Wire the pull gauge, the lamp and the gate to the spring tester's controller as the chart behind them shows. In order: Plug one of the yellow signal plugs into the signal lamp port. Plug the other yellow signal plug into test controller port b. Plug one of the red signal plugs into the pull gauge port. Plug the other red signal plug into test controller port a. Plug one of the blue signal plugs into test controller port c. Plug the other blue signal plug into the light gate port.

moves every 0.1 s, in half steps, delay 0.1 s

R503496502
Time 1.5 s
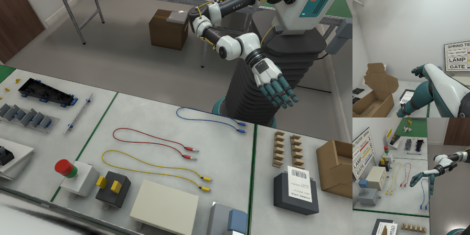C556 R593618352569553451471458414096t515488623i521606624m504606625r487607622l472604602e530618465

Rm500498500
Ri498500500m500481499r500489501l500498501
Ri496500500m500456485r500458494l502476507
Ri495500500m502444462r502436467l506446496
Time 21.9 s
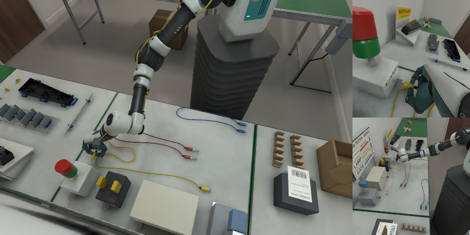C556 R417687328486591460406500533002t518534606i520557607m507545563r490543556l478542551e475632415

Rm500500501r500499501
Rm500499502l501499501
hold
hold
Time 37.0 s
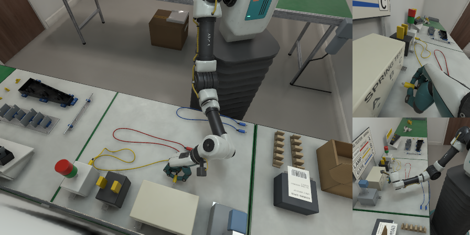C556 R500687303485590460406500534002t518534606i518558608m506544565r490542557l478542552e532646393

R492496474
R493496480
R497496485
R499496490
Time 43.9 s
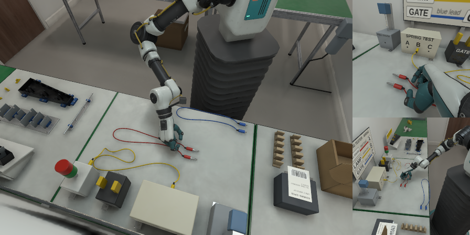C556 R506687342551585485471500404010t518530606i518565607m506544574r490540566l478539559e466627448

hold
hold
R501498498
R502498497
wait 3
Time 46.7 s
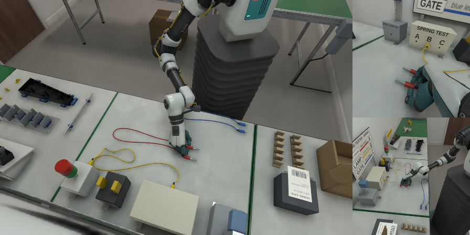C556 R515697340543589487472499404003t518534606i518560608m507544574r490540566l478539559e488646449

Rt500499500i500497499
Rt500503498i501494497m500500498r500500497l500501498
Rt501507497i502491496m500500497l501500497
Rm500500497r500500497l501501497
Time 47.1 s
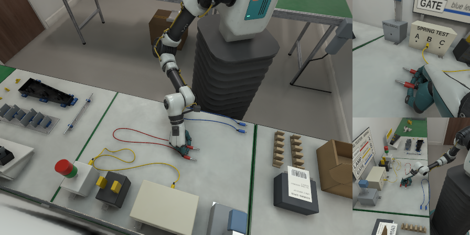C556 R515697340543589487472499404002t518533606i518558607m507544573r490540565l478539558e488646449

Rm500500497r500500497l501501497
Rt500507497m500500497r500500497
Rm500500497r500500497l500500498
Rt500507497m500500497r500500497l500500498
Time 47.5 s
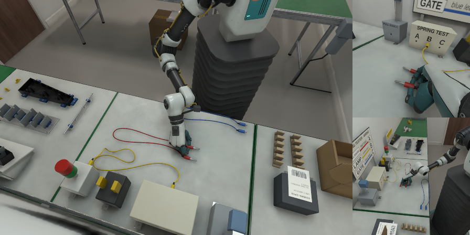C556 R515697340543589487472500404001t518534606i519557608m507544567r491540560l479540554e488646449

hold
R503498499m500500497r500501497l500501498
R503492499
R503482499500502500500
R503466495498508499500t500505498i500494497m500501498r499501499l500501499
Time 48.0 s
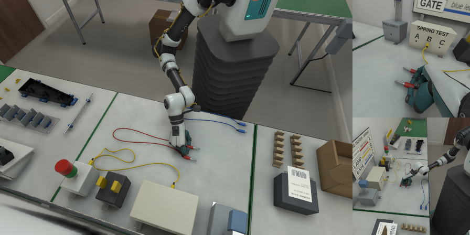C556 R515696340543589487471500404001t518534606i519558608m507544565r491541557l479541552e488646449

R508452486497520498500t500502499i500496498
R514438471493536491500m500501500r499502500
R518430457492554486500r500501500l500500501
R517432447492566482500t501504498
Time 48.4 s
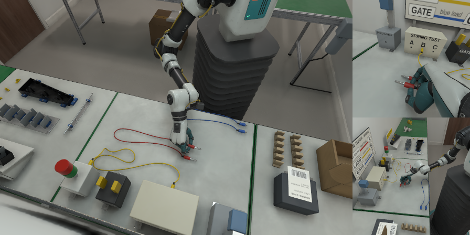C556 R517686335543586475452498412002t517534606i518558608m507545564r490543557l478542552e492649449

R509440441492574482500
R501450436495578485500i501495497
R492462435499578490500t500505498i501494497l501500499
R488472437505578496500t500506497m500500499
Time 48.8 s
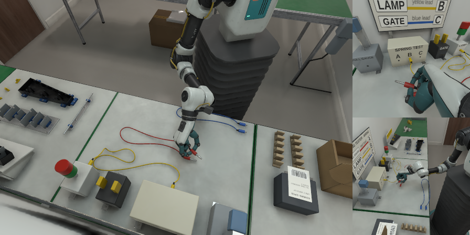C556 R517676323534581452417503445002t518534606i518558608m507545564r490543557l478542552e514658438

R492482442510578499500t500507497i501493496r500501499l500500499
R503490451514580504500i502492496
R516500461518576506500t501507497
R521510468521566508500
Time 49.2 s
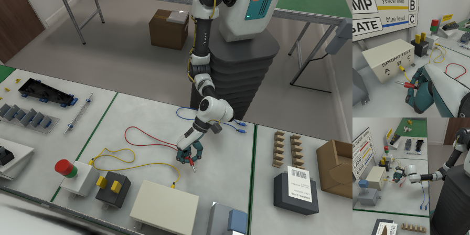C556 R515674313508585448400505492002t517534606i519557608m507545563r490543556l478542551e534657417

R518518473521552508500
R510520476517536507500t501505498i500494497
R503516483511520504500t501503499i500497499
R501508491506508501500i500497498m500500501r500499501
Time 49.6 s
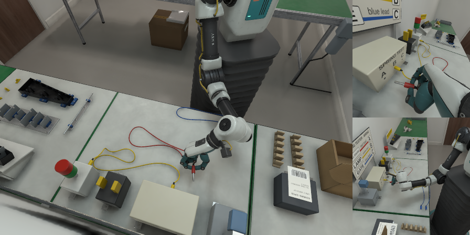C556 R517678309492590458402500519002t517534606i519558608m507545563r490543556l478542551e542651403

Rl501500501
Ri500496498
hold
hold
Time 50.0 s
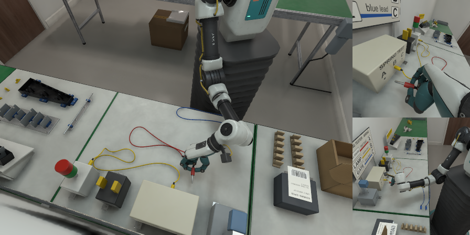C556 R517679308491591459402500520003t518534606i518558608m507545564r490542557l478542552e542650402

hold
R501496503
R501496505
hold
hold
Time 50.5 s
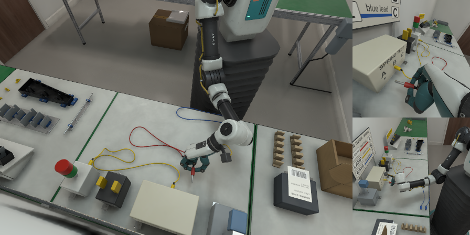C556 R517679309492591459402500520003t518534606i518558608m507545564r490542557l478542552e542650402

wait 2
B502505498
B507515494
B513528488
B519539484
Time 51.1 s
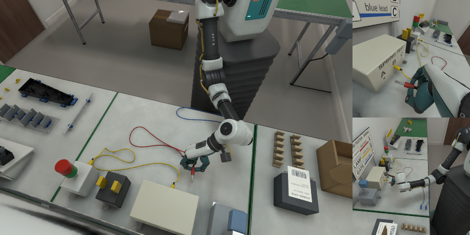C556 R518679309492591459402500521003t518534606i518558608m507545564r490542557l478542552e547651402

B524549480
B527556477
B529560475
B529559475
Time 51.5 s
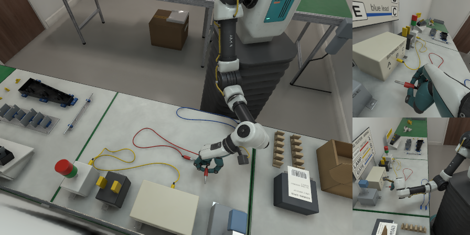C556 R533679307489591459404500526003t518534606i518558608m507545564r490542557l478542552e568651398

B528556476
B525552478
B520543482
B515533486
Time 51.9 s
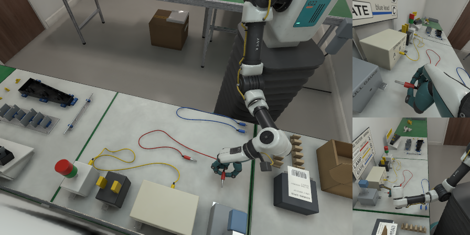C556 R548679303486591460405500533003t518534606i518558608m507545564r490542557l478542552e587651393

B509519492
B504508497
hold
hold
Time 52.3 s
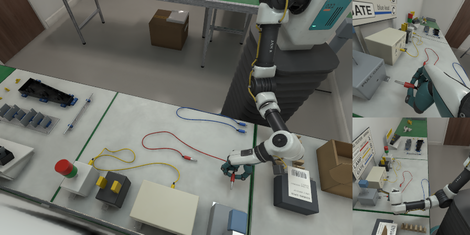C556 R553679302485591461406499535003t518534606i518558608m507545564r490542557l478542552e591651391

hold
hold
R507494500
hold
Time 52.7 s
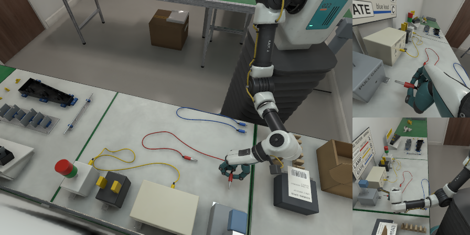C556 R552679302485591461406500535003t518534606i518558608m507545564r490542557l478542552e591651391

hold
hold
hold
hold
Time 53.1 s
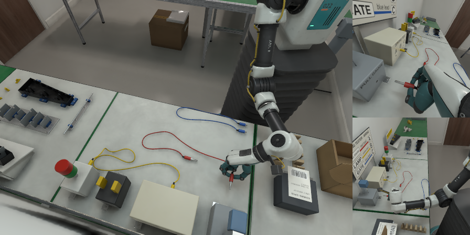C556 R552679302485591461406500535003t518534606i518558608m507545564r490542557l478542552e591651391

R502502492
R499510481
R498526468
R496538463500498500500
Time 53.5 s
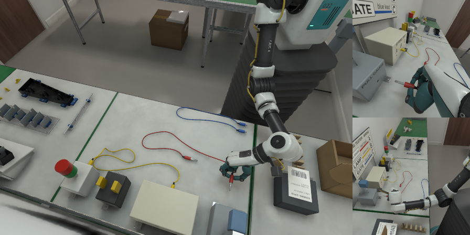C556 R552680300485591461406500535003t518534606i518558608m507545564r490542557l478542552e591649388

R497536470
R498524480t500504498i501495497m500500501
R500510493i501494497m500499500
Rt500503499i501496498
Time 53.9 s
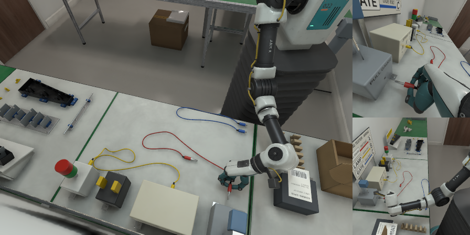C556 R551687295486591461406500534002t518534606i518558608m507545564r490542557l478542552e590647385

hold
Rm500500501
Rt500503498r500500501
R501496498
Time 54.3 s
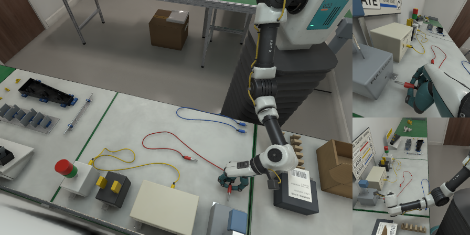C556 R551687295486591461406500534002t517534606i519558608m507544565r490542557l478542552e590647385

R498496492
R495496485497502501500
R493496480497504501500
R494494478497504501500
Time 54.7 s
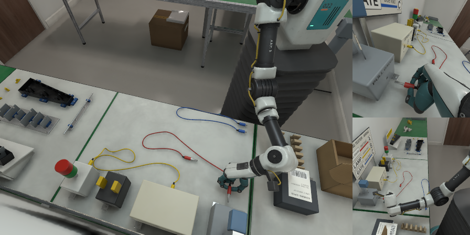C556 R550687293485590460406500535002t517534606i519558608m507544565r490542558l478542552e590646382

R495494481497502501500
R497496485
R497498489
R498496487
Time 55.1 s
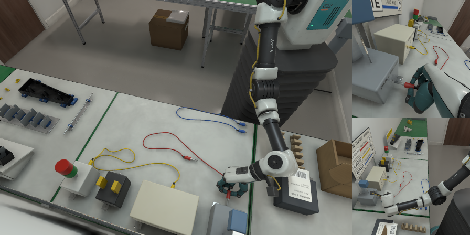C556 R549687289484590459407500536002t517534606i519558608m507544565r490542558l478542552e589643379

R499496490
R500496493
hold
hold
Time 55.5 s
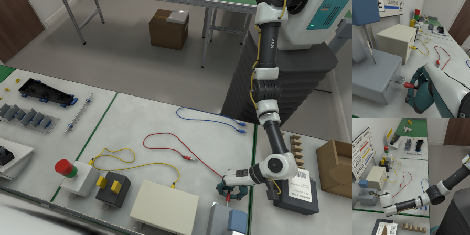C556 R548687287484590459407500536002t517534606i519558608m507544565r490542558l478542552e589642377

hold
R500496493t500504498i501495497l500499501
R496496484t501508496i502491495
R495494481t501511494i502489493m500500499r500500499l501500500
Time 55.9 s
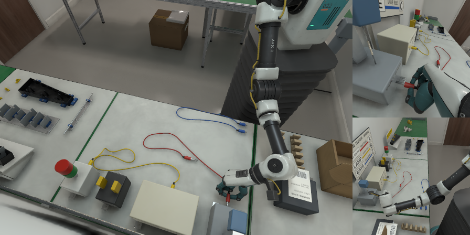C556 R548687286484590459407500536002t517534606i519558608m507544565r490542558l478541553e589640375

R497496485t501511495l500501499
R499494486t502513494i502487493m500501498r499501498
R500496488t503515492i503485491l500500499
R499494490t504518490i504483489l500500499
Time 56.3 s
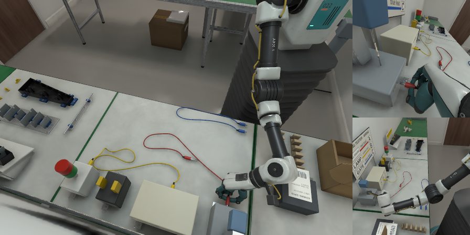C556 R547687283484590459407500536001t516535606i518557607m507545564r490543557l478542552e589638373

R500494488t504520488i504481487r500500499
R499492486t505522487i505479486
R499492481t505523486i505478485
R499494478
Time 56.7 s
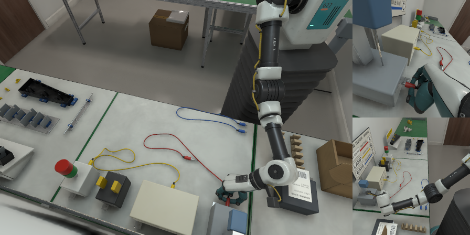C556 R547687282484590460407500536001t516535605i518557607m507545563r490543556l478542551e589637371

R498494476t505522486i505478484
R496496479
R498494483
R499494486
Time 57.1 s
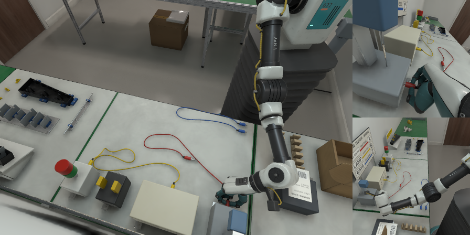C556 R547687280484590459407500536001t516536605i518558608m507545563r490543556l478542551e588635369

R500494488
R500494496
R501494503
R501496505
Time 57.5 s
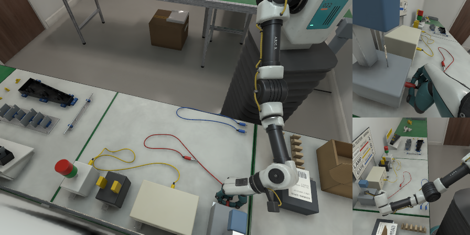C556 R547687280484590459407500536001t515536605i518558608m507545563r490543556l478542551e588634368

R500496507
hold
hold
Rt504519488i504481487m500500499
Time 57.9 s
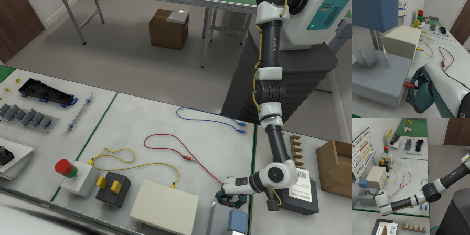C556 R547687280485590459407500536001t517535606i519557607m507545562r490543556l478542551e588636370

Rt504515491i503485490m500500498r500501499l500501499
Rt504516491i504484490m500500499
R501496503t502509496i502491496l501500500
R500496500t499500500i500499500m500500501r500499501l500499501
Rt500498500i500502500
Rt500496501i499504499
Rt500494500i499507499m500499503r500499502l501500501
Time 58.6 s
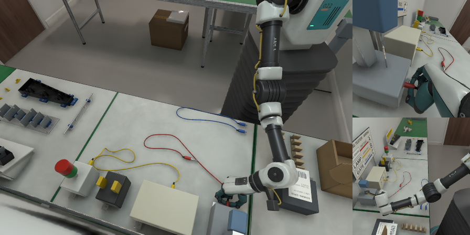C556 R546687280484590459407500536003t517533607i519558608m507545562r490543556l477542551e588636370

Rt501495501m500499506r500499504l501498505
R500490507t500498500l501499503
R495478513498498499500t501501500i500501501m500500506r500499506l501498505
R483468520495496497500m500500506l501499504
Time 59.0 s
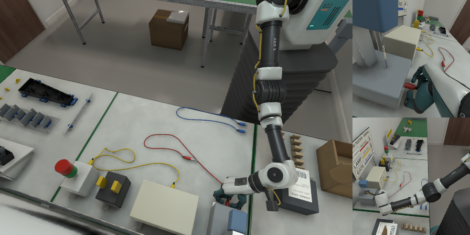C556 R546687280484590459407500536012t517528607i518565607m507544568r490542560l478540555e588637371

R473460526491490495500r500499505l501499504
R456460535486478492500t500502499i500499500r500500502
R439466541483464490500t500501499m500500501r500500502
R426476542483450490500r500500501l500500501
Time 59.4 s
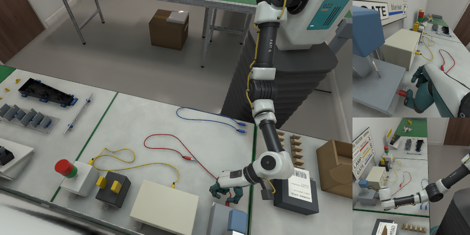C556 R542681284490588454405505530010t518529607i518565608m507544573r490541565l479539559e583643378

R424482543484440491500
R430488540488436493500
R440492539491434495500
R448496537495436497500
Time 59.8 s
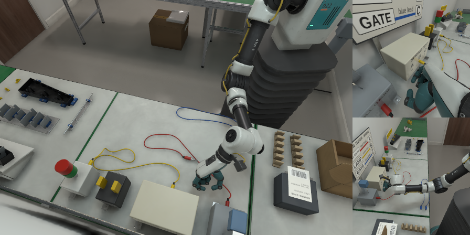C556 R527678292517583446401512488009t518530606i518564608m507544574r490541566l479539560e556649402

R455496536497438498500
R459496538497442498500
R461496542498444499500
R462496545500448500500
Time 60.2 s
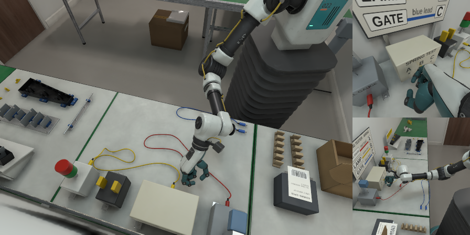C556 R520678300538581455414513451009t518530606i518564608m507544574r490541566l479539560e535640415

R464496546500450500500
R464498549500454500500
R465502551497458501500
R466506554498462503500
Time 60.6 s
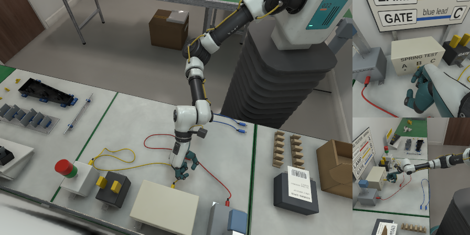C556 R513678309550581469434512426009t518530606i518564608m507544574r490541566l479539560e519625423

R468510555498466503500
R474512556499468506500
R477516554499470506500
R483518553498472508500
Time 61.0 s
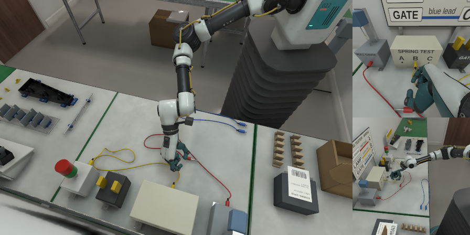C556 R508680318553582478450510414009t518530606i518564608m507544574r490541566l479539560e513614426

R488518548497472510500
R492516542495472509500
R497516533493474508500
R501514522492480505500
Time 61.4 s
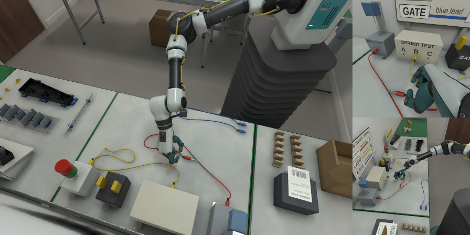C556 R505685328551585487468505405009t518530606i518564608m507544574r490541566l479539560e509606426

R505512515492488502500
R505506508
hold
R503498502
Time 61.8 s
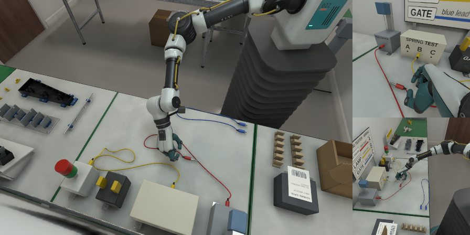C556 R505687331551585486474500403009t518530606i518564608m507544574r490541566l479539560e509606427

hold
hold
R514502496
R528508491502500504500
R540516487504502509500
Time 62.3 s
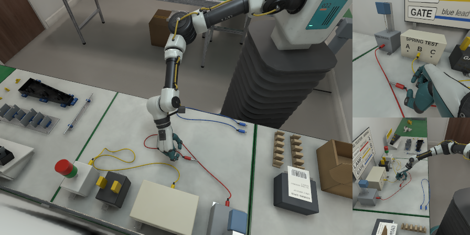C556 R506688331551585487475500403009t518530606i518564608m507544574r490541566l479539560e510608427

R543520486504502514500
R535524488503502511500
R526524492500502507500
R512522495
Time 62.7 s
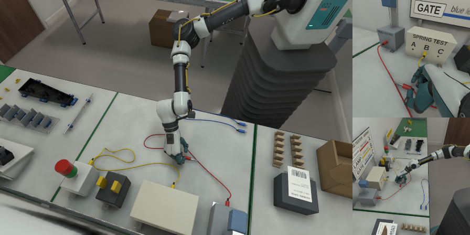C556 R512692328545588488474501404009t518530606i518564608m507544574r490541566l479539560e515618429

R505520499
R502516501
R503510502
hold
